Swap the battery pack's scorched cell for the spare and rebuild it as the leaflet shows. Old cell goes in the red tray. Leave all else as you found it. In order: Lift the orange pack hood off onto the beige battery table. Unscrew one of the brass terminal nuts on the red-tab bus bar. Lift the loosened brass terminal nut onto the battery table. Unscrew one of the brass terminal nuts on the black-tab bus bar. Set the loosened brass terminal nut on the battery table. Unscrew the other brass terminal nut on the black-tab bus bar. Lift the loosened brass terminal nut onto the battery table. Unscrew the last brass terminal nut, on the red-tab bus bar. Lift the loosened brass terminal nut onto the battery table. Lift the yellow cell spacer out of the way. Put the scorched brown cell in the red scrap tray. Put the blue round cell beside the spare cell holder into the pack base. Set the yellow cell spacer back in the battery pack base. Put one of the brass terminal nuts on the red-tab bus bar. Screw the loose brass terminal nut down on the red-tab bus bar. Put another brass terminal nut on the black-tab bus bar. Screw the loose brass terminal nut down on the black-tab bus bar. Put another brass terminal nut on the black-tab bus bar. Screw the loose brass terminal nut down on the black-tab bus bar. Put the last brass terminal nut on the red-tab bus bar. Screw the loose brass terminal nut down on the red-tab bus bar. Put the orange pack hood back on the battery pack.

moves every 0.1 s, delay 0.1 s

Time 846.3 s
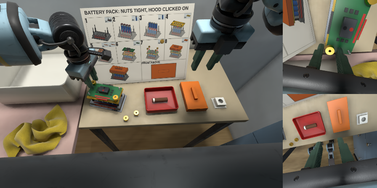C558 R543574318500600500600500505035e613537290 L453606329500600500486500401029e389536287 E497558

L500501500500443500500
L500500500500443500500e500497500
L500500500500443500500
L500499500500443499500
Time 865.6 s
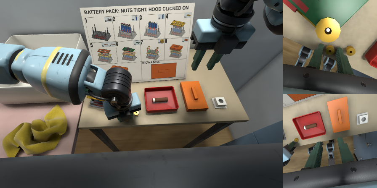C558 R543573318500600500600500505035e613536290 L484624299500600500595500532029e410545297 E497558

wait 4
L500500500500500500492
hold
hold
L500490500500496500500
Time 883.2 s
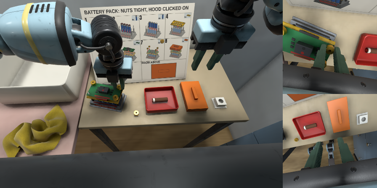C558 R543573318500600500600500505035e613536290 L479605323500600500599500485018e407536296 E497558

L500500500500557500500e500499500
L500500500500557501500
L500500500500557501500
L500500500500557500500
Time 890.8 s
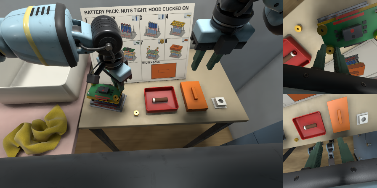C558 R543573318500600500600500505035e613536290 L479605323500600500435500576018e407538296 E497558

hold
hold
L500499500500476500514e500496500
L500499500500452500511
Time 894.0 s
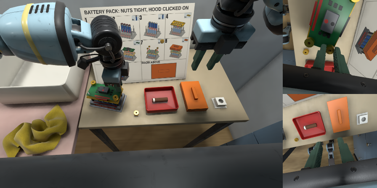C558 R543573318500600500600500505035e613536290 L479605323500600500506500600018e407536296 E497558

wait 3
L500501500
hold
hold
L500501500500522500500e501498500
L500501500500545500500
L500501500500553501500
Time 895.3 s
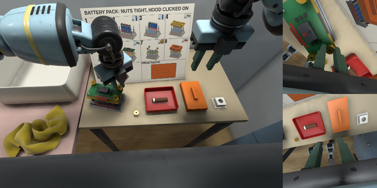C558 R543574318500600500600500505035e613537290 L479606323500600500583500555018e407537296 E497558

L500501500500553501500
L500501500500553501500
L500501500500554501500
L500501500500554500500
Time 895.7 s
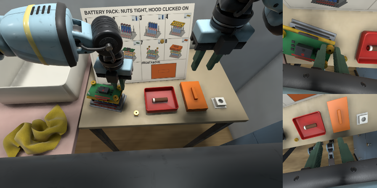C558 R543574318500600500600500505035e613537290 L479605323500600500598500479018e407537296 E497558

L500501500500553500500e500499500
L500501500500553500500
L500501500500553501500
L500501500500553501500
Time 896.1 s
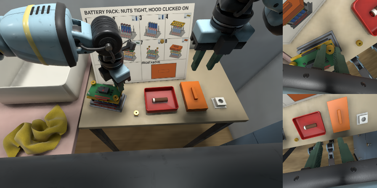C558 R543573318500600500600500505035e613537290 L479605323501600500552500415018e407537296 E497558

L500501500500554501500
L500501500500554500500e500499500
L500500500500493500500
hold
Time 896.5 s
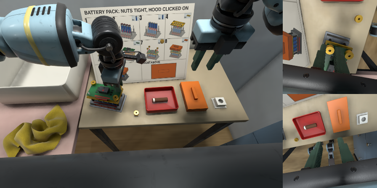C558 R543573318500600500600500505035e613537290 L479606323500600500476500403019e407537296 E497558

hold
hold
hold
L500500500500500500515
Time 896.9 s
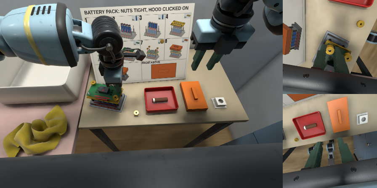C558 R543573318500600500600500505035e613536290 L479605323500600500501500400018e407537296 E497558

hold
L500500500500500500506
hold
L500499500500500500503
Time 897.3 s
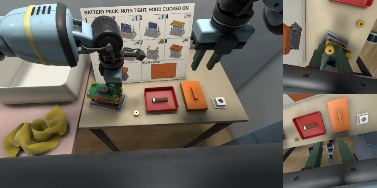C558 R543573318500600500600500505035e613536290 L479606323500600500501500400029e407537296 E497558

L500496500
L501492499
L505489494500502500500
L512487486500505500500
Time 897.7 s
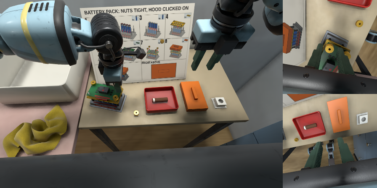C558 R543573318500600500600500505035e613537290 L479603323500600500501500400032e407536296 E497558

L521491476500508500500
L528498468500511500500
L529505467500512500505
L526511471500511500500
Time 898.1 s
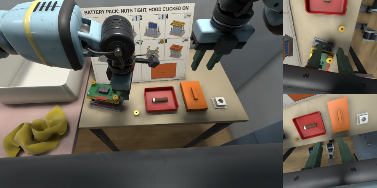C558 R543573318500600500600500505035e613537290 L489600311500600500487500401032e412534298 E497558

L517524481500509500497
L507537492500507500500
L501537498499505500500
L500528500499503500500
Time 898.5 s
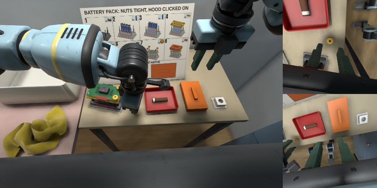C558 R543573318500600500600500505035e613537290 L495612304500600500475500403034e419540300 E497558

L501515500500502500500
hold
L500500500
hold
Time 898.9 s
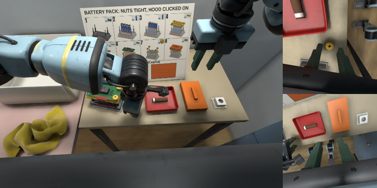C558 R543573318500600500600500505035e613536290 L495618304500600500472500404034e420545300 E497558

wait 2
L499504501500500500496
L499508501
L499511501
L500512501
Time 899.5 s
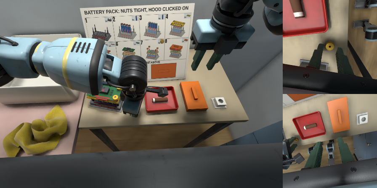C558 R543573318500600500600500505035e613537290 L495620304500600500473500404030e419546300 E497558

L500511500
L500507500
L500503500
L500501500
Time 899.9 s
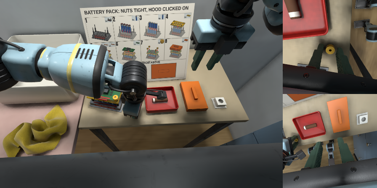C558 R543573318500600500600500505035e613537290 L495624305500600500472500404030e420548300 E497558

hold
L500500500500500500483
hold
hold
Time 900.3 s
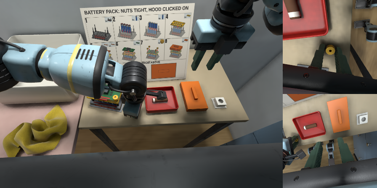C558 R543573318500600500600500505035e613537290 L495624305500600500472500404018e420548300 E497558

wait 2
L500500500500500499493
L500500500500500499504
L500500500500500500500
hold
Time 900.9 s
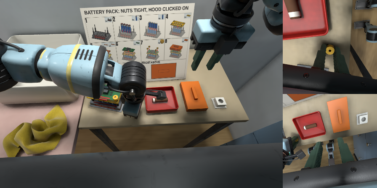C558 R543573318500600500600500505035e613537290 L495624305501600500473500404018e419548300 E497558

hold
hold
L500491500500489500500e501492501
L500480500500477500500
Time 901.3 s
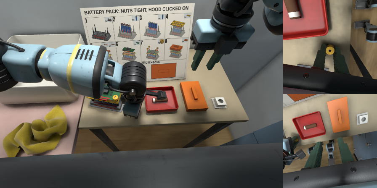C558 R543573318500600500600500505035e613537290 L495624305500600500472500404018e420548300 E497558

L500469500500464500500
L500462500500454500500
L499458500500450500500
L497461500500449500500
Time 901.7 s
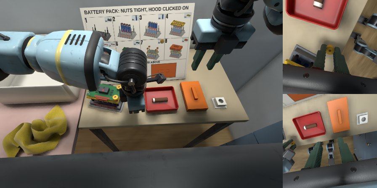C558 R543573318500600500600500505035e613536290 L495612305500600500523500403018e418542300 E497558

L489472503500449500500e487482496
L480484506500449500500e481488494
L474493508500449499500e475494492
L470499509500449499500e474499491
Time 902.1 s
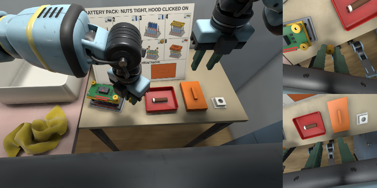C558 R543574318499600500600501505035e613537290 L490599306500600500584500446018e413535298 E497558

L469499510500449500500e472497489
L469499510500450500500
L469499510500450500500
L469501509499449500500
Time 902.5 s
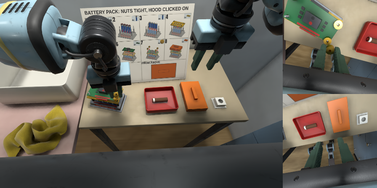C558 R543574318499600500600501505035e613537290 L477599311501600500598499520018e401534294 E497558

L469499510500449500500
L469499510500449500500e477498486
L469499510500449500500e479496486
L470499510500451500500e481496486
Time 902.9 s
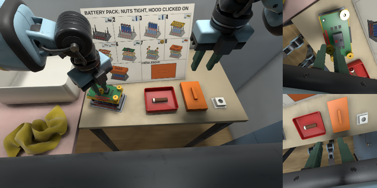C558 R543574318499600500600501505035e613537290 L463598315500600500556500583018e390535288 E497558

L475499508500460500500
L482499505500471500500
L491500502500485500500
L498500501
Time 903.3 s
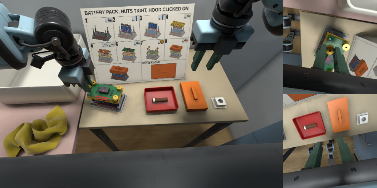C558 R543574318500600500600500505035e613537290 L452598319500600500499500600018e384534283 E497558

hold
L500500500500500500500
hold
L499503499
L499506499
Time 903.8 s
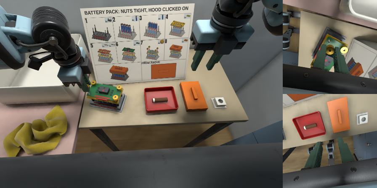C558 R543574318500600500600500505035e613537290 L451598319500600500495500600018e383534282 E497558

L498509498
L497509498
L498507499
L499504500
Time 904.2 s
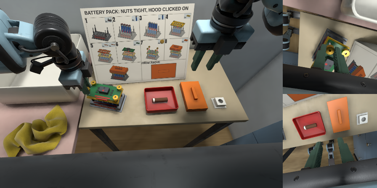C558 R543574318500600500600500505035e613537290 L451602318500600500495500600018e382536282 E497558

L500502500
hold
hold
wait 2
L500502500
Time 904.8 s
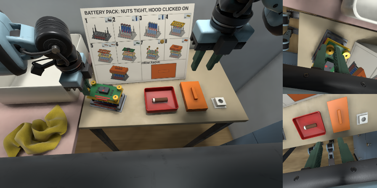C558 R543574318500600500600500505035e613537290 L450603318500600500495500600018e382536282 E497558

L500503500
L500504500
L500505500
L500505500
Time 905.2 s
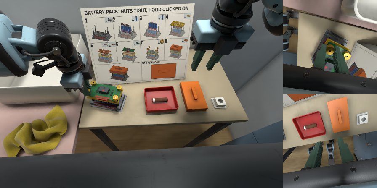C558 R543574318500600500600500505035e613537290 L450604318500600500495500600018e382537282 E497558

L500503500
L500502500
hold
hold
L500501500500524500500
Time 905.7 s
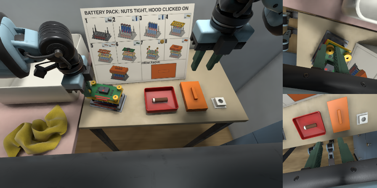C558 R543574318500600500600500505035e613537290 L450605318500600500495500600018e382538282 E497558

L500501500500548501500
L500501500500556501500e501498501
L500501500500557500500
L500501500500558500500
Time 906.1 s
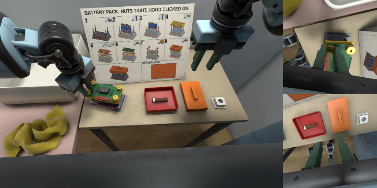C558 R543574318500600500600500505035e613537290 L450605318500600500549500587018e383538282 E497558

L500501500500557500500e500499500
L500501500500557500500
L500501500500558501500
L500501500500558501500e500499500
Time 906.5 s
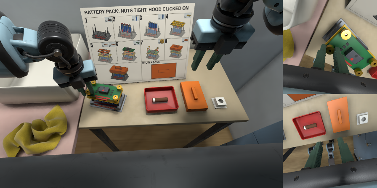C558 R543573318500600500600500505035e613536290 L450605318500600500598500519018e382537282 E497558

L500501501500557500500
L500501501500557500500
L500501501500557500500e500499500
L500501501500558500500
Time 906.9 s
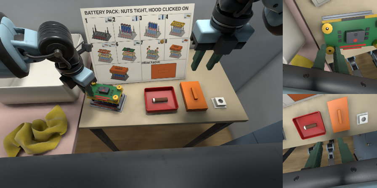C558 R543574318500600500600500505035e613537290 L450606318500600500578500438018e382538282 E497558

L500501501501558500500
L500501501500557500500e500499500
L501501501500557501500
L501501501501557501500
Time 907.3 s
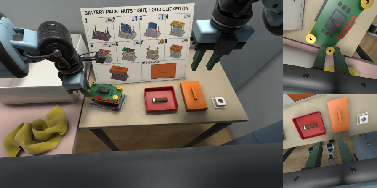C558 R543574318500600500600500505035e613537290 L450606318500600500503500400018e382537282 E497558

L501501501500557500500
L501501500500557500500e500499500
L501501500500558500500
L501501500500558500500
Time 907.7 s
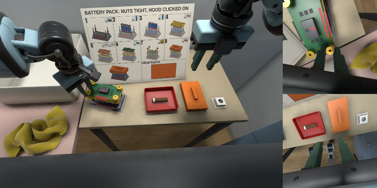C558 R543574318500600500600500505035e613537290 L450606318500600500426500432018e382537282 E497558

L501501500500557500500e500499500
L501501500500557501500
L501501500500557501500
L501501500500557501500
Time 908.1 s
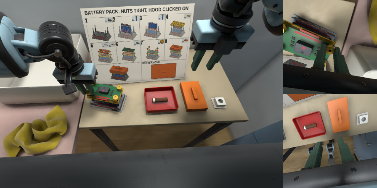C558 R543574318500600500600500505035e613537290 L450606318500600500401500512018e383537282 E497558

L500501500500554500500e500498500
L500501500500534500500
hold
hold
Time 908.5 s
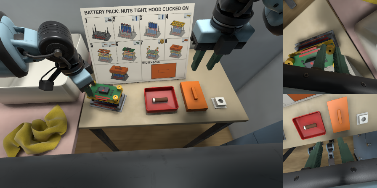C558 R543573318500600500600500505035e613537290 L450605318500600500433500575018e383536282 E497558

hold
L500501500500476500514
L500501500500452500511
L500500500500443500500
